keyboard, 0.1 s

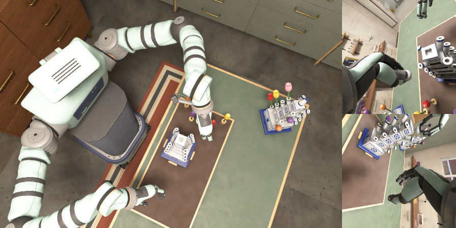R -64 897 -33, 20 91 -36, 88 0 48, 41, tips 12 12 105, 18 66 106, 3 66 105. L 113 828 190, 15 99 4, -24 0 97, 16, tips 13 -25 104, 17 -54 105, 4 -53 105. Base. Camera 1102, 0 96 29, 100 0 0

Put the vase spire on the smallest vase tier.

L> a18 r7 s6 q2 x14
